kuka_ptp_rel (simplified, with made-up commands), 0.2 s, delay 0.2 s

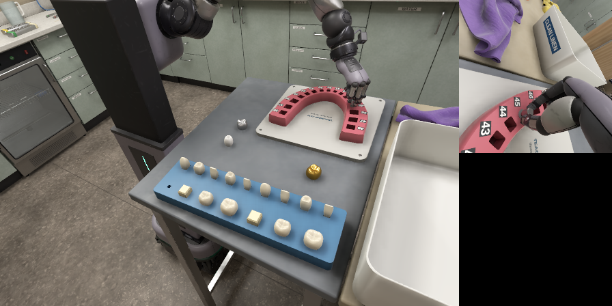R joints 151 34 -70 105 -49 -21 106, 121 -619 56, -1 -1 -100, -66 -75 1, 1, tips 12 29 105, 13 48 105, 6 38 53, -8 36 46. Torso joints 771. Base. Camera -553 -708 477, 58 46 -67, 52 -84 -13

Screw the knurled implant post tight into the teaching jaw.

PTP_REL {A1 -3.36, A2 5.87, A3 1.81, A4 -12.62, A5 10.02, A6 -16.73, A7 9.55}
GRIP(0.0)
